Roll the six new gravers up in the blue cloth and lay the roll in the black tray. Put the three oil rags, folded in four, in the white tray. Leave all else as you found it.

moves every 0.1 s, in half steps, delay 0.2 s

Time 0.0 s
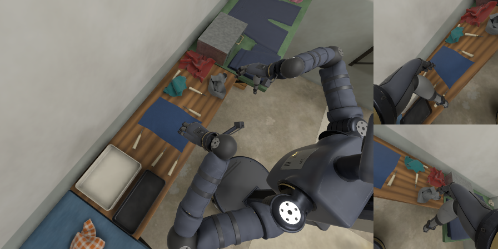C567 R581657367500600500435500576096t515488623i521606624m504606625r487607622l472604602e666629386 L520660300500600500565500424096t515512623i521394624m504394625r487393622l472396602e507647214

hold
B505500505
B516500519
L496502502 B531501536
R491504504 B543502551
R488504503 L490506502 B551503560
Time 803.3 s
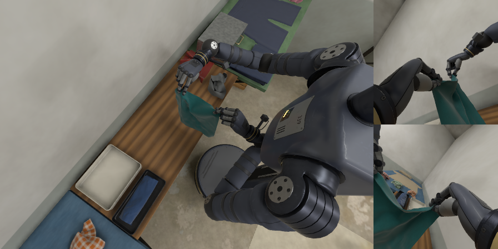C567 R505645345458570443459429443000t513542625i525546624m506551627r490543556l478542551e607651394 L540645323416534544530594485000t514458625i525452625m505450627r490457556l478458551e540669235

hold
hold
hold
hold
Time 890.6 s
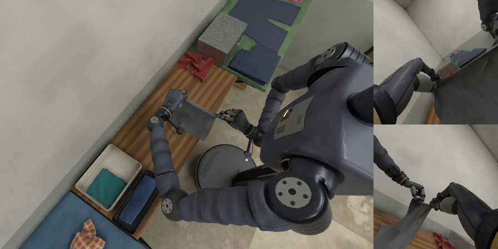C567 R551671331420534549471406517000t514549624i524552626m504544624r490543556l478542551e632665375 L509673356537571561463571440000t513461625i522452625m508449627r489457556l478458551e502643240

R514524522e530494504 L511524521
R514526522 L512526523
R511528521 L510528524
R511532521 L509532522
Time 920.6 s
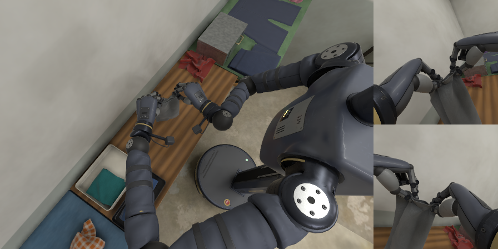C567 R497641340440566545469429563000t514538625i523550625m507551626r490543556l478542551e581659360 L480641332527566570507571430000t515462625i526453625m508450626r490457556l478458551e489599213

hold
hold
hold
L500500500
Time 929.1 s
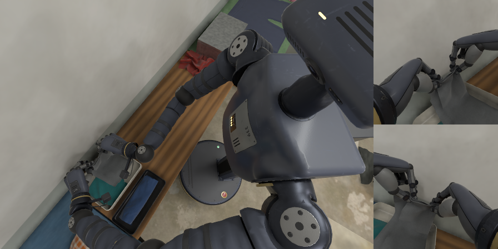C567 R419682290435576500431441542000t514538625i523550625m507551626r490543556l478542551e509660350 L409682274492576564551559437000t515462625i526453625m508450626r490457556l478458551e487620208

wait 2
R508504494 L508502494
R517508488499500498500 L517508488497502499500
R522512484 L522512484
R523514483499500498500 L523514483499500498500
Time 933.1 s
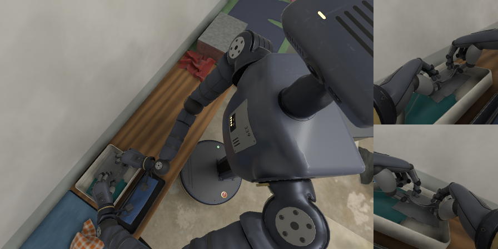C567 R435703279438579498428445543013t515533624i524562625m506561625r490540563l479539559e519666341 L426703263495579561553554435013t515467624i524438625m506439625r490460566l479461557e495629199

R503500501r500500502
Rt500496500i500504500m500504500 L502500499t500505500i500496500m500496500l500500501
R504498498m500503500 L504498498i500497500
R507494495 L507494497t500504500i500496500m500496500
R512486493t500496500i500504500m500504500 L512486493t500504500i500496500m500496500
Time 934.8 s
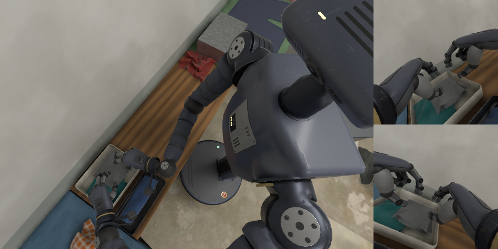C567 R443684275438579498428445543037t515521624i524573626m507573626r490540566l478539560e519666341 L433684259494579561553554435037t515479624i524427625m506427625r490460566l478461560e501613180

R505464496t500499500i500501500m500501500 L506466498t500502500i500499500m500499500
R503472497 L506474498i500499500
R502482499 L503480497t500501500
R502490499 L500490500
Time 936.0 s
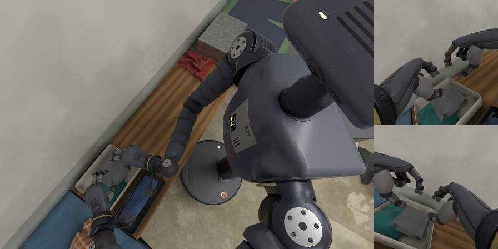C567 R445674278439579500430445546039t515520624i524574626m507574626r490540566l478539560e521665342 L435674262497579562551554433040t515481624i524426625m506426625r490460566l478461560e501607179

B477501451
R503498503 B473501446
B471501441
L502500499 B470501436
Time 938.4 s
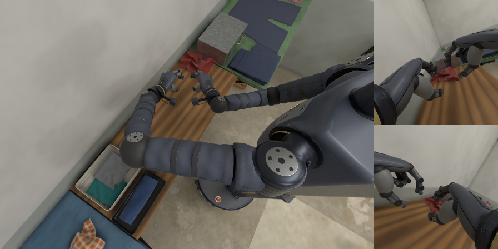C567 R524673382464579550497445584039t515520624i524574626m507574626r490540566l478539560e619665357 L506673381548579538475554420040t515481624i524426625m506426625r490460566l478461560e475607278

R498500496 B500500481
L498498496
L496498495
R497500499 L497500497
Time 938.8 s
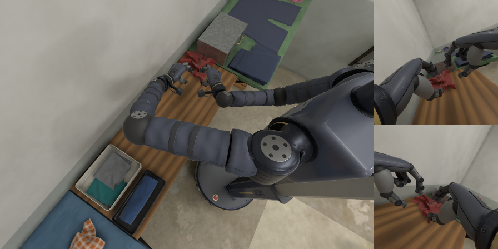C567 R531674387467579552503445584039t515520624i524574626m507574626r490540566l478539560e625665355 L513673388551579535469554422040t515481624i524426625m506426625r490460566l478461560e475607288

hold
hold
hold
hold
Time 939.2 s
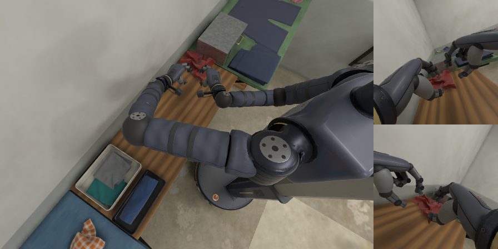C567 R531674387467579552502445584039t515520624i524574626m507574626r490540566l478539560e624665355 L512674387551579535470554422040t515481624i524426625m506426625r490460566l478461560e475607287

R521500504504494498500t500498500i500501500m500501500
R548502510507488497500t500497500i500502500m500502500
R567506515511484495500i500502500
R581506515515480494500t500498500i500503500m500502500
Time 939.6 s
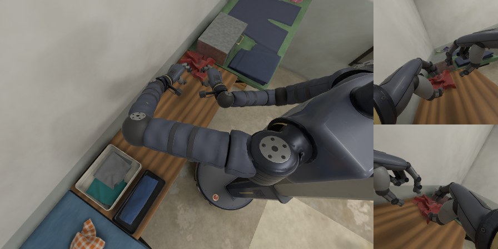C567 R535674388466578553498443582042t515518624i524575626m507575626r490540566l478539560e631666358 L512674387551579535470554422040t515481624i524426625m506426625r490460566l478461560e475607287

R592508517517478495500i500502500e622484546 L507502501501494502500
R597510517520476496500t500498500i500502499m500502499 L512506502501488502500i500499500
R598510517520476496500 L516510502503484503500
R600512514521476498500t500498500i500502500m500503500 L519510503503482503500
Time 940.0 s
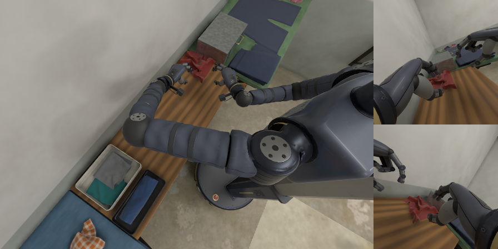C567 R555675392460572557482433572046t515516624i524577625m507577625r490540566l478539560e657663367 L513674387548579537473554421040t515481624i524426625m506426625r490460566l478461560e475608286

R594514512522478499500t500498500 L521512504502478504500
R589516510520480502500t500497500i500502500m500502500 L525514507502476506500t500501500m500499500
R591524509521480504500t500498500e590434512 L527518508504474505500
R595536507524480505500t500498500i500502500m500502500e577436508 L527518508504472505500
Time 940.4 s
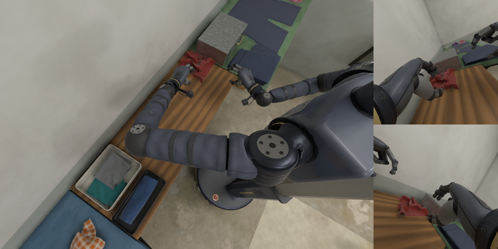C567 R576678395450563560471423556051t515514624i524580625m507580625r490540566l478539560e684650372 L518677389539580546484555418041t515481624i524425625m506426625r490460566l478461560e476618279

R596544505525480509500e558448499 L529518507503470507500
R595550503524480511500t500498500i500503500m500503500e541462495 L530520509503468507500i500499500m500499500
R590550503523480512500t500498500 L527522512503468507500
R579548501519484514500t500497500i500502500m500502500 L526522515503468507500t500501500
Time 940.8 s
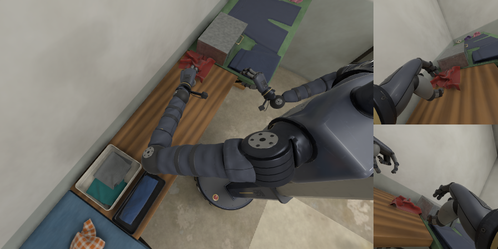C567 R597686396437548562469412536055t515512624i524582625m507582625r490540566l478539560e698638373 L524681391524580555500556417042t515482624i524425625m506425625r490460566l478461560e489643270

R559538501514488512500 L526520515502466506500
R541528500509492507500i500501500 L526522515502466506500
R520514500506496504500 L525522518503468507500
R504504500 L524520520501470508500i500499500m500499500
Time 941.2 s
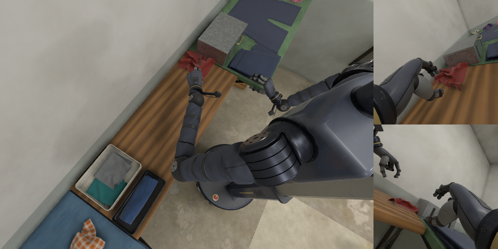C567 R610694397428535559473406522059t515510624i524584625m507584625r490540566l478539560e699638371 L528686394507580559517557420043t515482624i524424625m506424625r490460566l478461560e514664268

L525520522501470506500
L524520525501470506500t500501500i500499500
L524524527501470508500e622514535
L524522527501472506500e599502538
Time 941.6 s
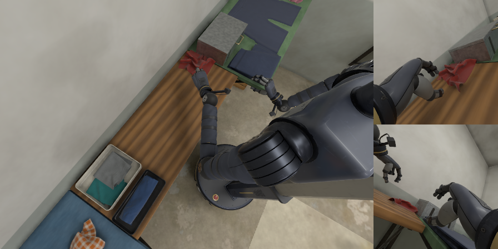C567 R611695397427534559473406521060t515509624i524584625m507584625r490540566l478539560e699639371 L532691399489580558533558426044t515482624i524423625m506423625r490460566l478461560e542673272

L519512518500482504500e533498527
Le462496512
Le427494507
Le420490510
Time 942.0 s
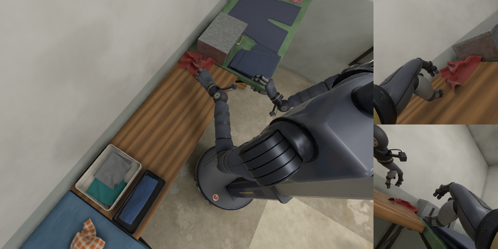C567 R611695397427534559474406522060t515509624i524584625m507584625r490540566l478539560e699639371 L535694402478580556541560431045t515483624i524423625m506423625r490460566l478461560e550673277

Le421486514
Le424482520
L503500501e427478523
Le430472525
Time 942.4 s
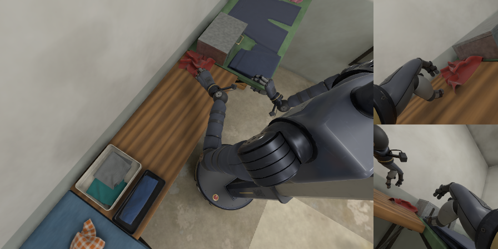C567 R611695397427534559473406521060t515509624i524584625m507584625r490540566l478539560e699639371 L535694402478580556540560431045t515483624i524423625m506423625r490460566l478461560e533670280

Le434468528
Le438466533
Le443462535
Le449458537
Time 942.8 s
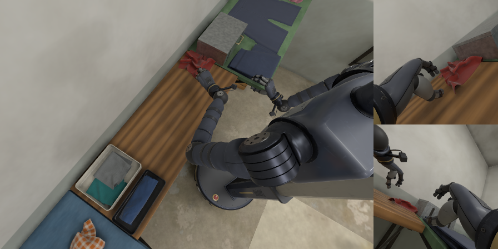C567 R611695397427534559473406521060t515509624i524584625m507584625r490540566l478539560e699639371 L535694402478580556540560431045t515483624i524423625m506423625r490460566l478461560e518663286

L505506507498492501500t500501500i500499500m500499500e481474543
L513520520497478503500e531498552
L523526529498470505500i500499500e565508559
L526526530499470507500t501501500
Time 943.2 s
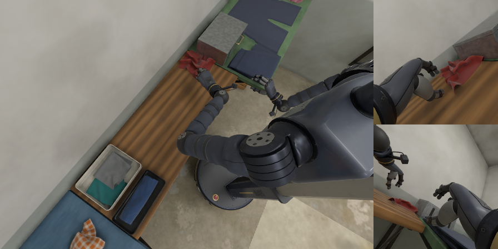C567 R611695397427534559473406521060t515509624i524584625m507584625r490540566l478539560e699639371 L536697404473580554545560434046t514484624i524423625m506422625r490460566l478461560e515658296

L523524527498472505500t501501500i500499500m500499500
L518524523495474504500e571498550
L514518518497478503500t500502500i500499500m500499500e555488548
L511512515499484503500i500499500e541486539
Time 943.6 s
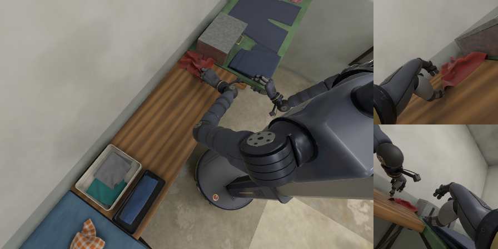C567 R611695397427534559473406522060t515509624i524584625m507584625r490540566l478539560e699639371 L540702410459579545556561444048t515484624i524422625m506421625r490460566l478461560e531659308

L507508510499492503500t500501500e525490524
hold
hold
hold
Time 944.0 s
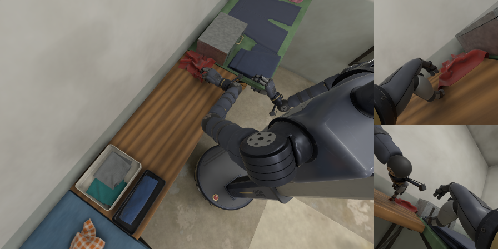C567 R611695397427534559473406522060t515509624i524584625m507584625r490540566l478539560e699639371 L541704412454579541559562448050t515486624i524421625m506421625r490460566l478461560e537657314

hold
L498506501501498502500t500498500i500501500m500501500
L494510502504498505500t500499500e507494510
L491512504507498506500t500494500i500503500m500503500r500500499l501500499e507492512
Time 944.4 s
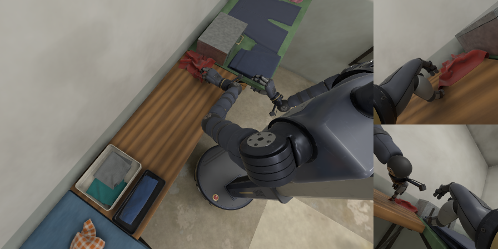C567 R611695397427534559473406521060t515509624i524584625m507584625r490540566l478539560e699639371 L541705412453578541559562448049t515485624i524421625m506421625r490460566l478461560e538657314

L486510504505498507500t500498500i500502500m500502500r499500500l501500500
L488508503505498507500t500496500i500502500m500502500
L489502505504496505500t500501500i499500500m501500500r500500501
L488502507503498503500i500501500m500501500
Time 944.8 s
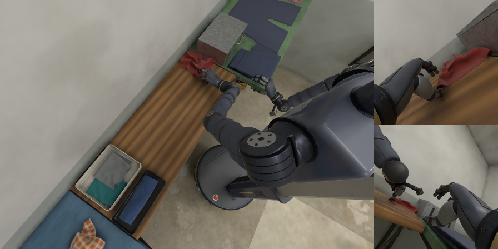C567 R611695397427534559473406521060t515509624i524584625m507584625r490540566l478539560e699639371 L538707413449574543557567452043t515482624i524423625m506424625r490460566l479461559e540656316

L486502508503498503500t500501500
L484500509502498504500t500495500i500502500m500502500r500499499l500500499
L484500509502500504500t500498500r500499500l500501500
L486500508t500496500i500502500m500502500r500500499
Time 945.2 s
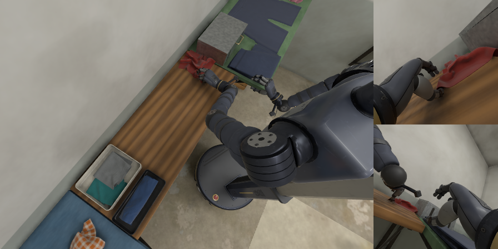C567 R611695397427534559473406522060t515509624i524584625m507584625r490540566l478539560e699639371 L535707415446572544556570455042t515482624i524424625m506425625r490460566l479461559e542655317

L490500507t500501500i500501500m499500500r500500501l500500501
Lm500499500
Lm500499500
hold
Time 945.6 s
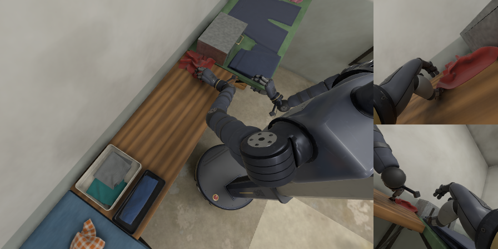C567 R611695397427534559473406522060t515509624i524584625m507584625r490540566l478539560e699639371 L533707416446571544555570455040t515480624i523426625m506425625r490460567l479461560e542654318

hold
L499502498503500501500t500498500i500501500m500501500r500500499
L501502497t500492499i500503500m500504499r500500498l500500498
L506500498501500502500t500496500i500504500m500505500r500500499l500500499
L506500498502500504500i500501500m500501500
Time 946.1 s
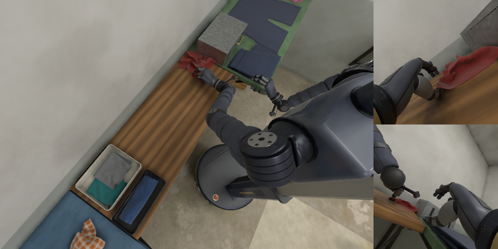C567 R611695397427534559473406522060t515509624i524584625m507584625r490540566l478539560e699639371 L533707416445570545555571456036t515478624i523427625m506427625r490460566l479461560e542654318

L505500496503500503500t500493499i500504499m500504499r500500499l501500499
L505500496503500503500t500497500i500504500m500504500r500500501l501500501
L504500498t500497500
L504500498503500503500t500499501i500503501m500503501l500500501
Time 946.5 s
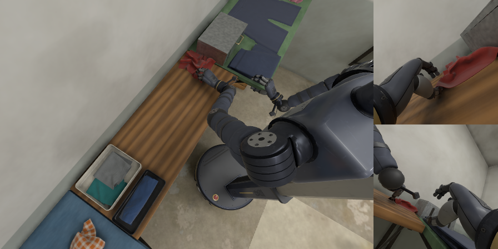C567 R611695397427534559473406522060t515509624i524584625m507584625r490540566l478539560e699639371 L534707415443568546553573457025t515472624i523432625m506432624r490460565l479461559e543654318

L505502496t500498500i500504500m500504500
L505502496501500502500t500497500i500505500m500505500
L503500497501500502500t500496500i500505500m500505500e501494506
L503500497502500504500i500504500m500504500e499492509
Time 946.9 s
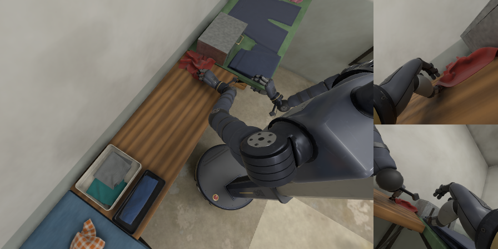C567 R611695397427534559473406522060t515509624i524584625m507584625r490540566l478539560e699639371 L535707415442567547552575458019t515470624i523436625m506436625r490460566l479461560e545655318

Lt500497500i500503500m500503500e498492510
Lt500496499i500503499m500502499r500500499
L500500500t500498500i500502500m500502500r499500500e494490511
L501502497t500499500i500501500m500501500e497490512
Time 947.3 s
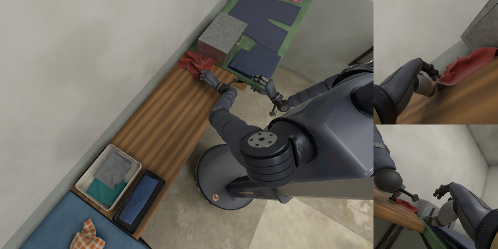C567 R611695397427534559473406522060t515509624i524584625m507584625r490540566l478539560e699639371 L535707414441565548550576459011t515466624i523441625m506441625r490460566l479461560e544653320

L501502497t500502501m500500501
L504502498502500499500t500498500i500501500m500501500
Lt501490497i499505498m500505498r501500498l500500498e503494507
Lt500499500i501500500m500501500r501500500l501500500
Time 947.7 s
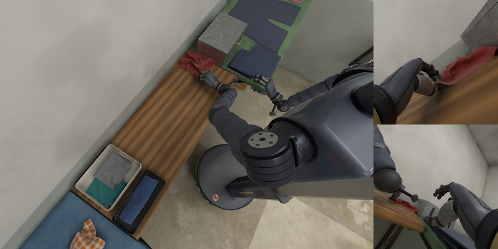C567 R611695397427534559473406522060t515509624i524584625m507584625r490540566l478539560e699639371 L536708414441565548550576459009t515466624i523442625m506441625r489460566l479461560e544652321

Lt500494498i500503499m500503499r500500499l500500499e498492510
L501502497t501489496i499505498m500505498r500500497l500499498
L501502497501500502500t502482493i498509497m499508496l501500497
Lr500500497l501499497
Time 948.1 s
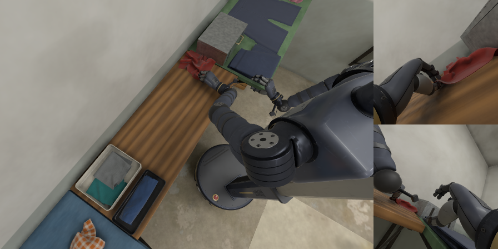C567 R611695397427534559473406522060t515509624i524584625m507584625r490540566l478539560e699639371 L536708414441565549550576459000t516458622i523445624m506446624r490460564l478461558e544650323

Lr500500497l501499498
Li498508497m500506497l500500498
Lm500507497r500500497l500500498
Lt501485494l500500498
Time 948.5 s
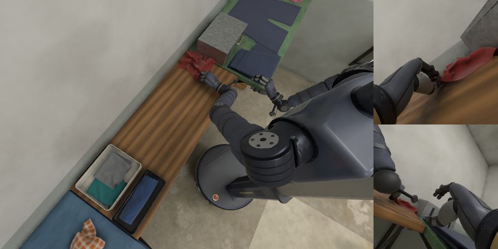C567 R611695397427534559473406522060t515509624i524584625m507584625r490540566l478539560e699639371 L536708414441564549550577460000t516457622i523446624m505447623r490460561l479460555e545650323

Lr500499497l500499498
Li499509497l500499498
hold
Lr499499499l500499499
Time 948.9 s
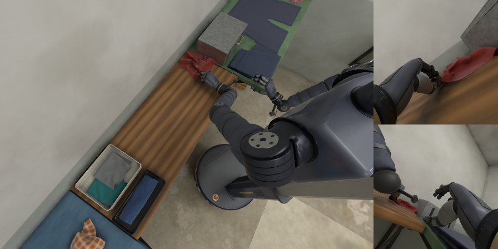C567 R611695397427534559473406521060t515509624i524584625m507584625r490540566l478539560e699639371 L536708414441564549550577460000t516457623i523446625m505447624r490459557l478459552e545650323

Lm500507497
Lr500499499
Lr500498499
Lt501484493
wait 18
L502496480500502500500e472514481
L504494459501504502500e449524463
L503494451502506504500e449526457
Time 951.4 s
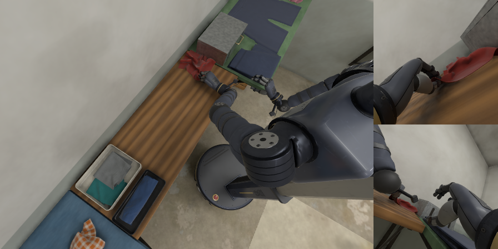C567 R611695397427534559474406522060t515509624i524584625m507584625r490540566l478539560e699639371 L537708412441564549549577459000t516457623i524446625m506448624r490457556l478458551e542652321

L505494450503506503500e457524455
L507498449503506501500e465520459
L510498452503506503500e468514466
L510500452503506503500e472510471
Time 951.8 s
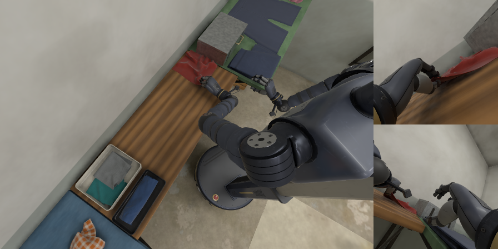C567 R611695397427534559473406521060t515509624i524584625m507584625r490540566l478539560e699639371 L538707401442563553546578458000t516457623i524446625m506448624r490457556l478458551e532657311

L510500452502506504500
L510500452502504504500
L510500452503504501500
L510500452503506501500
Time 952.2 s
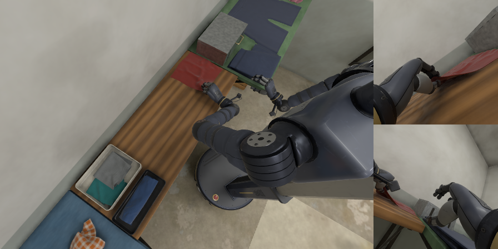C567 R611695397427534559473406521060t515509624i524584625m507584625r490540566l478539560e699639371 L541706391443560556543580457000t516457623i524446625m506448624r490457556l478458551e527659305

L509502450503506503500
L509502446503506503500e489520450
L511500443503506503500e495524437
L511500439504506505500e492516445
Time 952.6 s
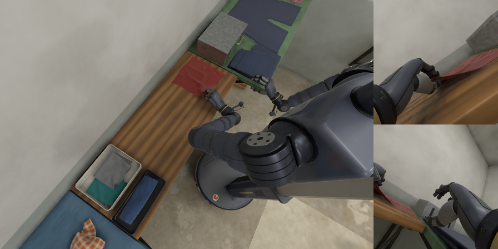C567 R611695397427534559473406522060t515509624i524584625m507584625r490540566l478539560e699639371 L543706380445558560540581457000t516457623i524446625m506448624r490457556l478458551e523662296

L510500441506506504500e487508460
L509502446503506503500
L508502453503504503500e493508464
L506502463503502503500e500508465
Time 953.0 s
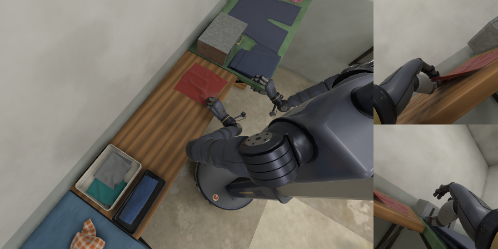C567 R611695397427534559473406522060t515509624i524584625m507584625r490540566l478539560e699639371 L546706366447555565535584458000t516457623i524446625m506448624r490457556l478458551e520664286

L504502474503502501500e501506471
L503500488
hold
L500500500
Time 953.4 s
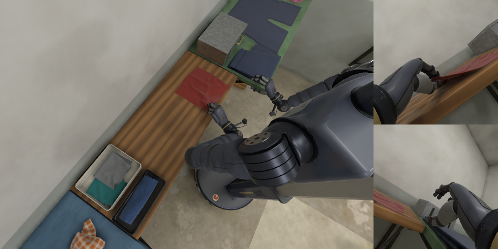C567 R611695397427534559473406521060t515509624i524584625m507584625r490540566l478539560e699639371 L547706361447553566534585459000t516457623i524446625m506448624r490457556l478458551e520666280

hold
hold
hold
hold
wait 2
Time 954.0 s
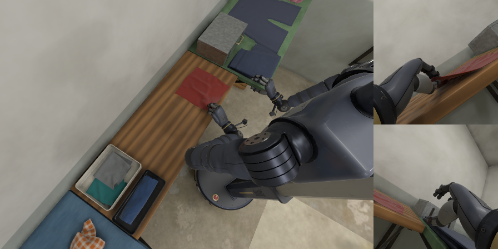C567 R611695397427534559473406521060t515509624i524584625m507584625r490540566l478539560e699639371 L547706361447553566534585459000t516457623i524446625m506448624r490457556l478458551e520666280

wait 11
R495508493501498502500t500499500i500501500m500501500 L501500493501500502500
R489518489503494503500m500502500 L503500486e503504481
R483526486504490505500 L502502480501500502500e505506472
R478528483504490505500t500498500i500502500m500502500 L502502475503500503500e505506472
R475532482504488505500 L505500472e508508468
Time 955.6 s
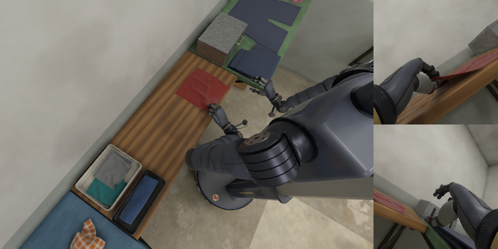C567 R609698395425532558474405519062t515509624i524585625m507585625r490540566l478539560e696642370 L547707359447553566533585459000t516457623i524446625m506448624r490457556l478458551e521666277

R472532481505486507500m500502500 L505500472503500503500e510508463
R472532481503488507500 L505502472503500503500
R472530481502488506500t500499500i500501500 L505502472503500503500
R471528484502488504500 L505502472503500503500
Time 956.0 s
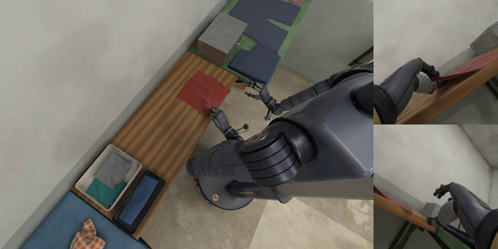C567 R603704391418526551478403513065t515507624i524587625m507587625r490540566l478539560e688650368 L548707353445550567531587461000t516457623i524446625m506448624r490457556l478458551e523668270

R468528486502486504500 L505502476503500503500e505502476
R464526487504486505500 L504502483e509504475
R461526486504486505500t500499500 L501502487e507502480
R461524486502486504500 L499500494502500499500e502500490
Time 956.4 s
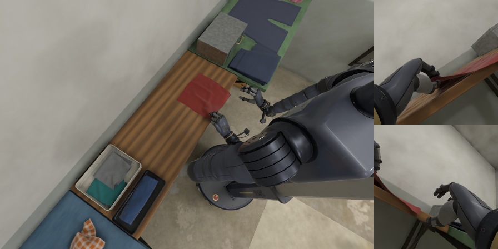C567 R596711387412522543480402510066t515507624i524587625m507588625r490540566l478539560e679657367 L549707347445547568530588463000t516457623i524446625m506448624r490457556l478458551e524669265

R465520489502488504500i500501500
R473516492501492502500
R481512495501494502500
hold
